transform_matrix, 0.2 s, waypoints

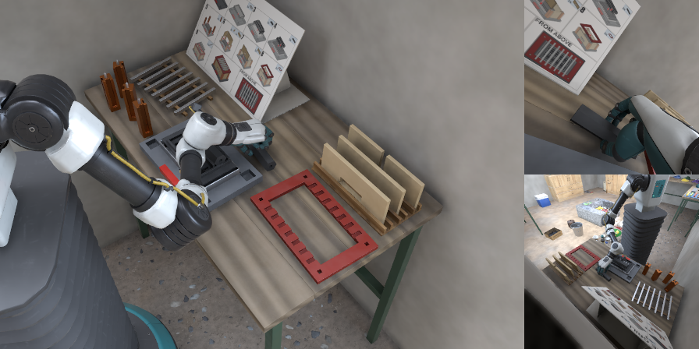R 348 -569 25, 12 -28 -95, 36 -88 31, 29, tips 15 22 125, 24 66 125, 6 67 125, -10 40 66, -21 39 59. Base. Camera -652 -466 1071, 65 -8 -76, -11 -99 0
matrix: 0.924 0.365 0.118 0.348 0.383 -0.879 -0.284 -0.569 0.000 0.308 -0.952 0.025; gripper: 0.029; thumb: 0.015 0.022 0.125; index: 0.024 0.066 0.125; middle: 0.006 0.067 0.125; ring: -0.010 0.040 0.066; little: -0.021 0.039 0.059
base: 0.000 0.000 0.000

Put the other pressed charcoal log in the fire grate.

matrix: 0.924 0.365 0.118 0.349 0.383 -0.879 -0.284 -0.569 0.000 0.307 -0.952 0.028; gripper: 0.013; thumb: 0.017 0.041 0.119; index: 0.023 0.057 0.122; middle: 0.006 0.059 0.122; ring: -0.010 0.040 0.063; little: -0.021 0.039 0.056
